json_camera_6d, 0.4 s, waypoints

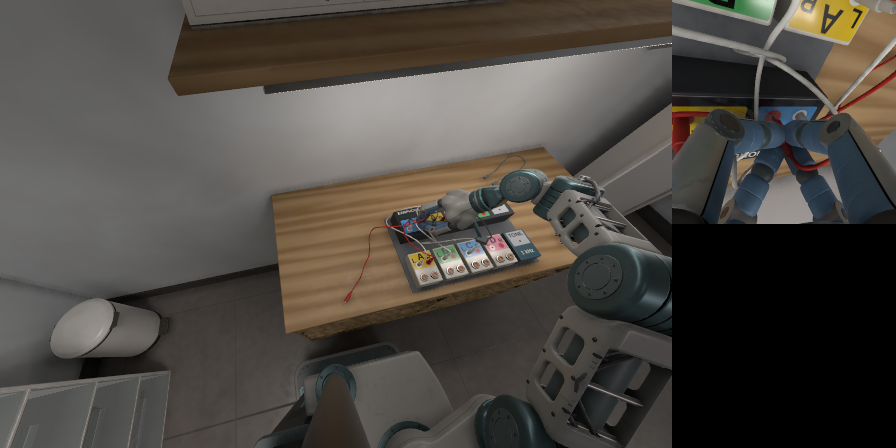R 274 -8 696, -50 29 81, -82 -46 -34, 5, tips 0 -11 155, 12 0 158, 0 12 157, -11 0 158. Base. Head 78 60. Camera 696, 0 -50 -87
{"arm": {"position": [0.274, -0.008, 0.696], "rotation": [-0.273, 0.841, -0.467, -0.820, -0.457, -0.344], "gripper": 0.005, "thumb": [0.000, -0.011, 0.155], "index": [0.012, 0.000, 0.158], "middle": [0.000, 0.012, 0.157], "ring": [-0.011, 0.000, 0.158]}, "base": [0.000, 0.000, 0.000], "head": [1.363, 1.048]}

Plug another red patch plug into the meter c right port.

{"arm": {"position": [0.274, -0.001, 0.707], "rotation": [-0.275, 0.840, -0.467, -0.820, -0.459, -0.343], "gripper": 0.000, "thumb": [0.000, 0.015, 0.137], "index": [-0.032, 0.000, 0.119], "middle": [0.000, -0.030, 0.121], "ring": [0.033, 0.000, 0.119]}, "base": [0.000, 0.000, 0.000], "head": [1.362, 1.048]}
